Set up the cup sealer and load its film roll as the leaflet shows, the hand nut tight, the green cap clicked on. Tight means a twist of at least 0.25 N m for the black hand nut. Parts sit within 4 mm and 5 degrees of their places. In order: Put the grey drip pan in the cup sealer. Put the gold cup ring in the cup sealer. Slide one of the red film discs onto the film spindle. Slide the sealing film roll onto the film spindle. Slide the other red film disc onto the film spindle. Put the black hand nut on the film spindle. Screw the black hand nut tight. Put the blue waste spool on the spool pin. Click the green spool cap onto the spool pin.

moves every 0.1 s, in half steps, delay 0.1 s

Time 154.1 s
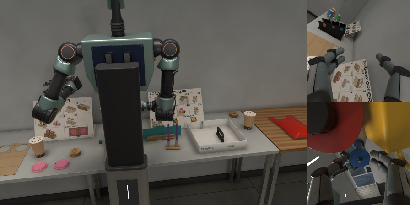C525 R448677609401500486504596474059t500461645i512537647m488538647e510652543 L322650618407532519495438578073t500550646i512459647m488460647e360641529

R580510495500498493500 L546610508487504454500t500491500i500505500m500505500
R595520479499496487500 L554604505490504455500t500490500i500505500m500504500
R602528461500492479500 L560602504490504455500t500488500
R605530446499490475500 L567600503491502452500t500496499i500505499m500505499
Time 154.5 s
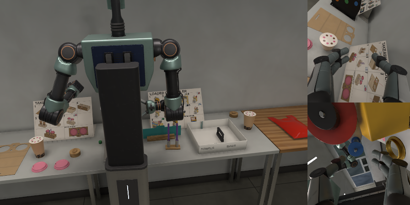C525 R466681607402508484512596474063t500459645i512539647m488539647e529651541 L333679620426565516477452585050t500537646i512470647m488470647e369645532

R601528439500488472500 L574596503492502451500t500487497i500512497m500512497
R595524433500484472500 L580588502493502453500t500496499i500503499m500503499
R593518429499482470500 L584584502493502453500t500488498i500506499m500506499
R592512428499480470500 L590578503495500452500t500503502i500494502m500494502
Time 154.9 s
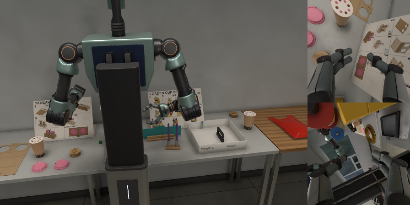C525 R485687596407526475532592476063t500459645i512539647m488540647e544646535 L348697621449585513465466587032t500527644i512477645m488477645e373648534

R589506427499476470500 L595572504496500454500
R591498421496472470500 L601566506497498451500i500494501m500494501
R588492421496470470500 L604560507498498453500
R585486423494468471500 L603558505499496454500t500501500
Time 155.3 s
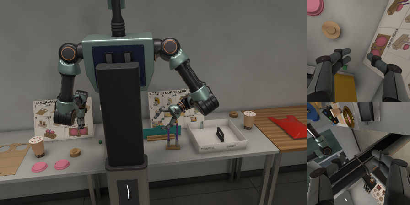C525 R508689577422547458558580483063t500459645i512539647m488540647e568629529 L372715622485598509454485588040t500529646i512472647m488472647e382651538

R576480428495466475500 L599552507500496456500
R560480440495470480500 L579546505499496466500
R543482454495478484500 L555540503500498479500
R523488472498486492500 L527526503501500490500
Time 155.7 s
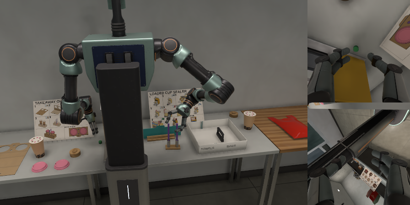C525 R522686564441557443572569495063t500459645i512539647m488540647e578618530 L390726623510599508450498586041t500530646i512471647m488471646e387652541

R509494488
hold
hold
hold
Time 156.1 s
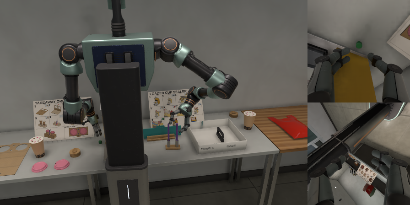C525 R526684561447558439575567498063t500459645i512539647m488540647e581614531 L394729624515599509450500586042t500530646i512471647m488471646e389652542

hold
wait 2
R497500499 L497500499
hold
L497500499
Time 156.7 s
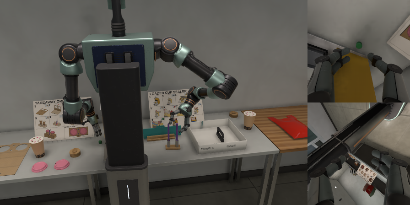C525 R526684561447558439575567498063t500459645i512539647m488540647e581614530 L394729624515599509450500586042t500530646i512471647m488471646e389652542

hold
hold
L499502498t500499500i500501500
L500518500t500497499i500502500m500502500
L504536502501498497500t500487496i500509498m500509498
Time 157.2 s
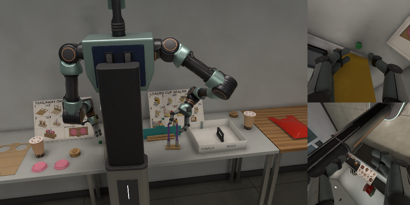C525 R526685561447558439575567498063t500459645i512539647m488540647e581614530 L394730624514599509450500586041t500530646i512471647m488471646e389652542

L505548504t500497500i500502500m500501500
L507554505t500488497i500509498m500509498
L506550503t500503502i500499501m500499501
L506540503
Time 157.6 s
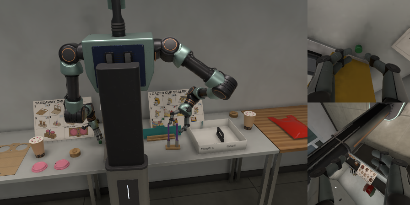C525 R526685561447558439575567498063t500459645i512539647m488540647e581614530 L395739625516598509449500586028t500522644i512477646m488476646e390652546

L503530501t500506502m500497501
R498498497 L503524501
L502514499
hold
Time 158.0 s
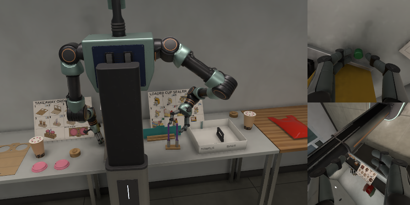C525 R526684561447558439575567498063t500459645i512539647m488540647e581614530 L396748625516598509449500586032t500525645i512476647m488476646e392653550

hold
Lt500496500i500504500m500504500
Lt500495500i500505500
Lt500495500m500504500
Lt500495500i500505500m500504500
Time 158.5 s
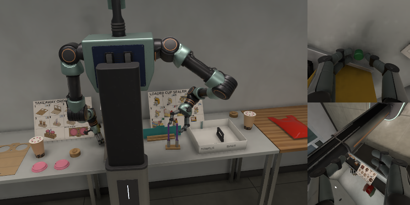C525 R526684561447558439575567498063t500459645i512539647m488540647e581614530 L396748626515598509449500586027t500522645i512478647m488478646e392653550

Lt500495500i500505500m500504500
Lt500495500i500505500m500504500
Lt500495500i500505500m500504500
Lt500495498i500504499m500503499
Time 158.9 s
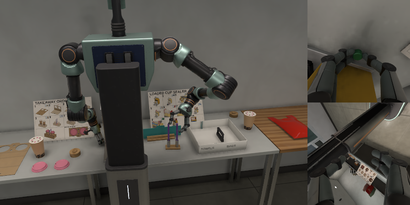C525 R526684561447558439575567498063t500459645i512539647m488540647e581614530 L396748626516598509449500586018t500517646i512483647m488482646e392653550

Lt500484492i500512495m500512495
Lt500474486i500520491m500520492
L497498499t500472484i500523489m500522490
L499486498m500523490
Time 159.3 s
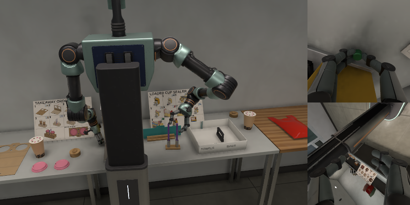C525 R526684561447558439575567498063t500459645i512539647m488540647e581614530 L396748626516598509449500586013t500514645i512485646m488483646e392653550

L499474498
L499462498
L496454493
L490450467497502506500
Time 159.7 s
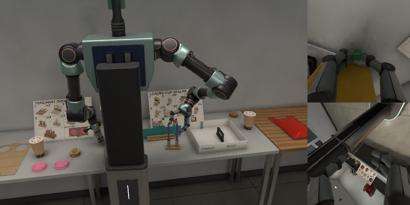C525 R526684561447558439575567498063t500459645i512539647m488540647e581614530 L396742626515598509449500586013t500514644i512485646m488483646e391653546

L481450437495506512500
L475456410496506516500
L470462393494506522500
L467464387493506523500
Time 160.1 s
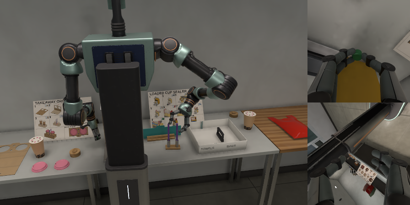C525 R526684561447558439575567498063t500459645i512539647m488540647e581614530 L393733614508599506452498587013t500514644i512485646m488483646e391651534

L468460389494506522500
L467456396494506522500
L466452399493506523500
L466444399493506523500
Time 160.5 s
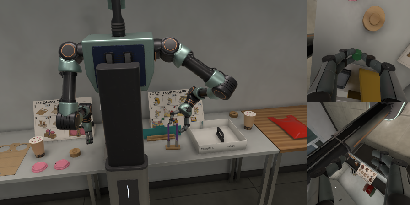C525 R526684561447558439575567498063t500459645i512539647m488540647e581614530 L386724591492600502456494590013t500514644i512485646m488483646e391644513

L468438405494506522500
L467430413494506522500
L468426417494506522500
L468424426494506522500
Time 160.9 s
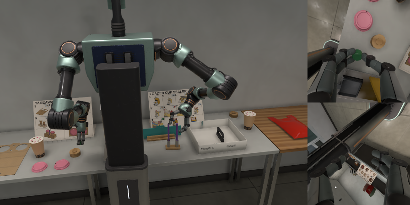C525 R526684561447558439575567498063t500459645i512539647m488540647e581614530 L379710570476597499461492592013t500514644i512485646m488483646e391631495

L472428436495504519500
L478442455496504516500
L484460472497502511500
L490478487t500474486i500523489m500524489
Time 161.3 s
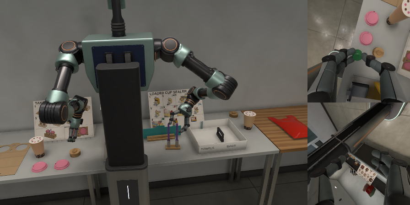C525 R526684561447558439575567498063t500459645i512539647m488540647e581614530 L373695556463593497466489593013t500514644i512485646m488483646e392617483

L495494496
L498500501498500501500
hold
hold
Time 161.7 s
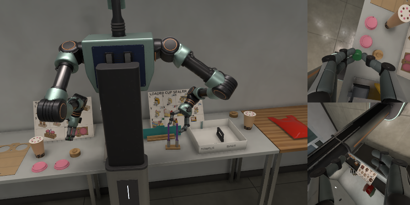C525 R526684561447558439575567498063t500459645i512539647m488540647e581614530 L372693554461592496466489594013t500514644i512485646m488483646e391615481

hold
hold
hold
L498502501
hold
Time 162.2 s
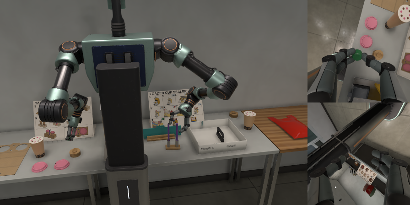C525 R526684561447558439575567498063t500459645i512539647m488540647e581614530 L372693555460592496467490594013t500514644i512485646m488483646e392616481

hold
hold
B500498500
B500492500
B499484500
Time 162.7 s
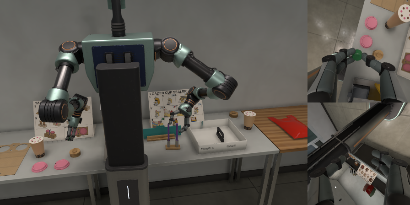C525 R526684561447558439575566498063t500459645i512539647m488540647e582614530 L372693555460592496467490594013t500514644i512485646m488483646e393616481

B499474500
R507502500500500500500 L507496500t500475487 B499465499
B499457499
B498452500
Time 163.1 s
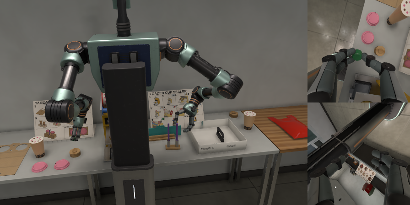C525 R535684561447559439575566499063t500459645i512539647m488540647e591614530 L381693555461592496467490594013t500514644i512485646m488483646e402616482

B498446500
B497439499
B497435499
B498433499
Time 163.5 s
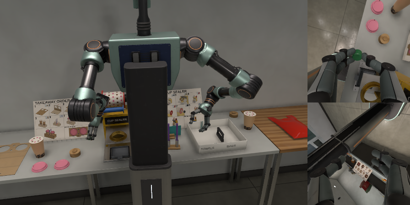C525 R558684561447559439575566498063t500459645i512539647m488540647e614614530 L405693555461592496467490594013t500514644i512485646m488483646e425616482

B498431499
B497428499
B497430500
B498430500
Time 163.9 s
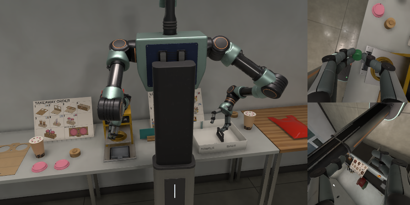C525 R589685560447558439575566498063t500459645i512539647m488540647e644614530 L435693555460592496467490594013t500514644i512485646m488483646e455616482

B498432499
B498437499
B498442499
B498446500
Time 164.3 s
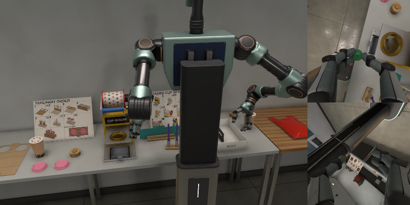C525 R622685560446558439575566498063t500459645i512539647m488540647e679614529 L468693555460592496467489594013t500514644i512485646m488483646e490616482

B498454500
B498459500
B499467499
B499476499
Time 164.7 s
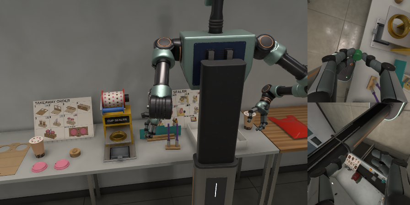C525 R639685560446558439575566498063t500459645i512539647m488540647e694615529 L485693555460592496467490594013t500514644i512485646m488483646e504616482

B499484500
hold
hold
hold
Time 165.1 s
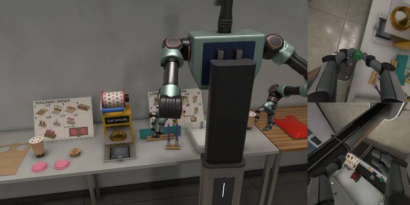C525 R647685560446558439575566498063t500459645i512539647m488540647e701615529 L493693555460592496467489594013t500514644i512485646m488483646e511616482

hold
hold
hold
hold
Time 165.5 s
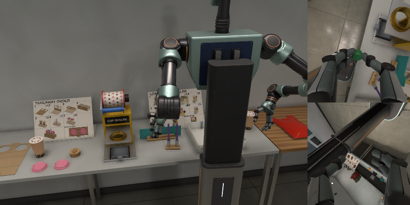C525 R645684560447559439575566498063t500459645i512539647m488540647e701614529 L492693555460592496467490594013t500514644i512485646m488483646e512616482

hold
hold
hold
L482506513501500509500
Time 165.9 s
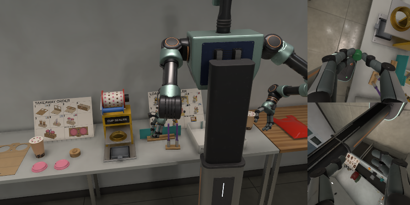C525 R646685560446558439575566498063t500459645i512539647m488540647e701614529 L492693555460592496467490594013t500514644i512485646m488483646e512616482

L463512528500498521500
L443518549501498534500
L430516566500498544500
L427508582500496551500
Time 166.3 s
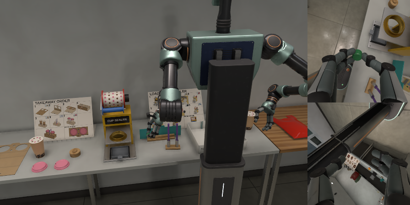C525 R646685560446559439575566498063t500459645i512539647m488540647e701614529 L483695563444583496469483594013t500514644i512485646m488483646e515627491

L430498594499496554500t500476488i500524489
L444484598498498552500
L452472604499498554500
L465460602501498548500
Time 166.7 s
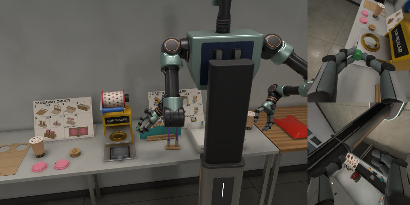C525 R646685560446559439575566498063t500459645i512539647m488540647e701614529 L470694580420560494474474593013t500514645i512485646m488484646e519640506

L474452601500500544500
L477448595501500541500
L476448586501500537500
L474460559501500525500
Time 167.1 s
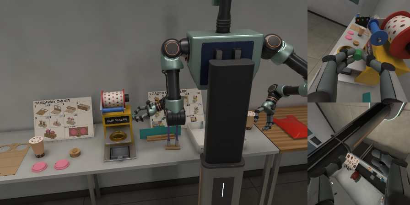C525 R646685560446559439575566498063t500459645i512539647m488540647e701614529 L463684601405530493483467593013t500514645i512485646m488484646e522650528

L474474531499500514500
L483488510500500507500
hold
hold
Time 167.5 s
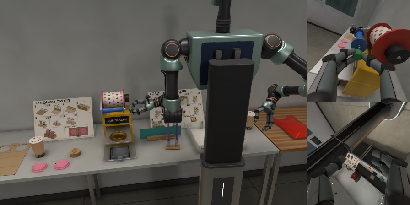C525 R646685560446558439575566498063t500459645i512539647m488540647e701614529 L458678610402517493487466593013t500514645i512485646m488484646e518652537

hold
hold
hold
hold
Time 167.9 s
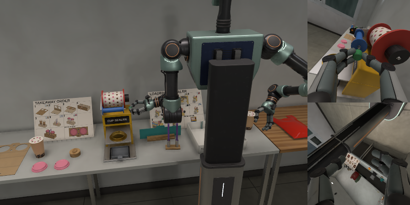C525 R646685560446558439575566498063t500459645i512539647m488540647e701614529 L459677610402517493487465593013t500514645i512485646m488484646e518652537

hold
hold
L498498497
hold
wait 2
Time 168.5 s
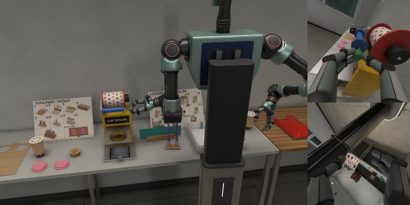C525 R646685560446558439575566498063t500459645i512539647m488540647e701614529 L458677610402517493487465593013t500514645i512485646m488484646e518652536

L497498499
L493498500
L488498500
L486498499500498500500
L486496499
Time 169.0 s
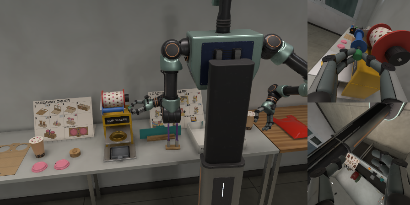C525 R646685560446558439575566498063t500459645i512539647m488540647e701614529 L457677610402517492487465593013t500514645i512485646m488484646e516652537

L486496499
L487498498502498499500
L489498497
L489498497
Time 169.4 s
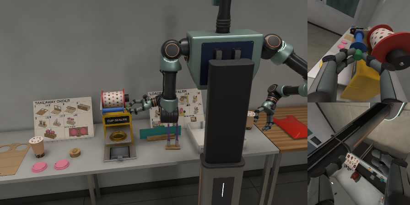C525 R646685560446558439575566498063t500459645i512539647m488540647e701614529 L454677610402517491486465593013t500514645i512485646m488484646e514652537

L487500498
L486500496
L485498495
L485498495
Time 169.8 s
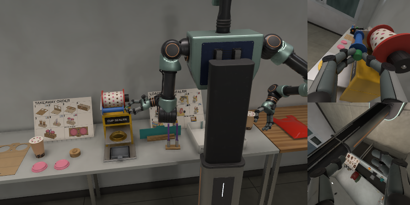C525 R646685560446558439575566498063t500459645i512539647m488540647e701614529 L452677610402517491486465593013t500515645i512486646m488484646e511652537

L486498496
L486498496
L481498495
L476500495
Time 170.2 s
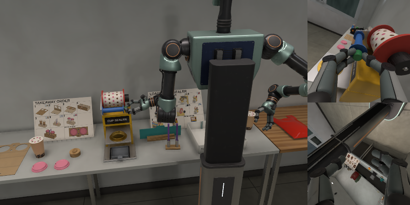C525 R647685560446558439575566498063t500459645i512539647m488540647e701614529 L451677610402517491486465593012t500515645i512486646m488484646e510651537

L494500497500500500500t500472484i500521490m500521491
hold
hold
hold
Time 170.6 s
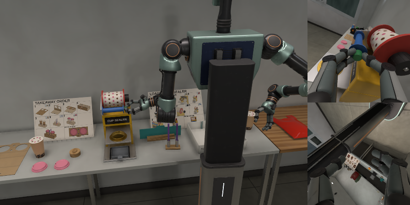C525 R646685560446558439575566498063t500459645i512539647m488540647e701615529 L451677610402517491485465593012t500514644i512486646m488484646e510651537

hold
L493500495
hold
L497498495
L501498497
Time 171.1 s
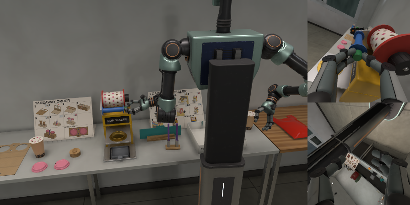C525 R646685560446558439575566498063t500459645i512539647m488540647e701615529 L451677610402517491485465593012t500514644i512486646m488484646e510651537

L505498497
L508498498
L508498498
hold
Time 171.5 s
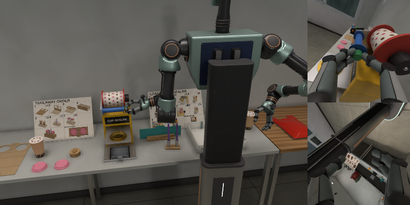C525 R646684560447559439575566498063t500459645i512539647m488540647e701614529 L451677610402517491486465593012t500514644i512485646m488483646e511652537

hold
L505498497t500482491i500515494m500515494
Lt500496498i500504499m500504499
Lt500501500i500499500m500499500
L508498498t500502500i500498500m500498500
Lt500502500i500497500m500497500
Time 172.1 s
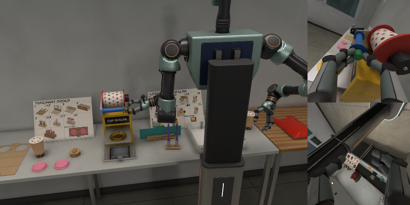C525 R646684560447558439575566498063t500459645i512539647m488540647e701614529 L452677610402517491486465593017t500517645i512484647m488482646e511652537

L509498499t500505500i500494500m500495500
L519496501t500516500i500486500m500486500
L532492500t500522500i500479500m500479500
L542476492t500519500i500482500m500483500
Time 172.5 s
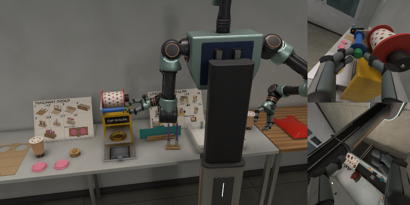C525 R646685560446558439575566498063t500459645i512539647m488540647e701614529 L455676610402517491485465593036t500527645i512475647m488473647e516652537

L544458481i500488500
L538442466
L527434459499500503500
L517442462
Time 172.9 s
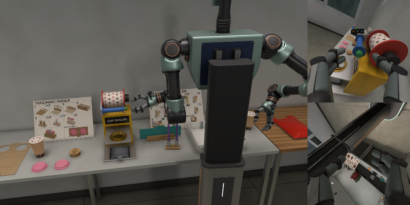C525 R646685560446558439575566498063t500459645i512539647m488540647e701615529 L464666605402518491485465593065t500542645i512460647m488460647e527650530

L510462473
L505480488
L499494498
hold
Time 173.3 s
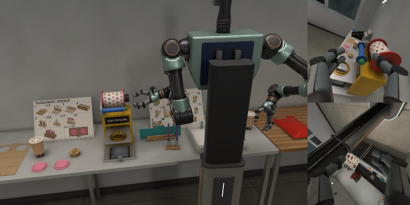C525 R646685560446558439575566498063t500459645i512539647m488540647e701615529 L467659601402517491486465593065t500542645i512459647m488459646e531649527

hold
hold
hold
hold
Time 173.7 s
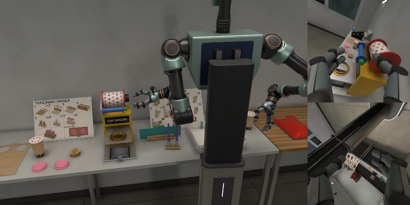C525 R646685560446558439575566498063t500459645i512539647m488540647e701614529 L467659601402516491486465593065t500542645i512459647m488459646e531649527

hold
hold
hold
hold
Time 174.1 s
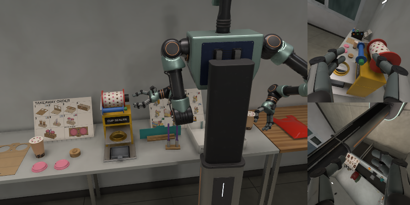C525 R646685560446558439575566498063t500459645i512539647m488540647e701614529 L467659601402516491486465593065t500542645i512459647m488459646e531649527

hold
hold
hold
hold
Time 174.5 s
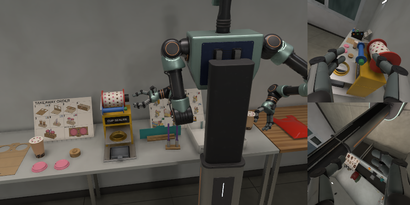C525 R646685560446558439575566498063t500459645i512539647m488540647e701614529 L467659601402516491486465593065t500542645i512459647m488459646e531649527

done
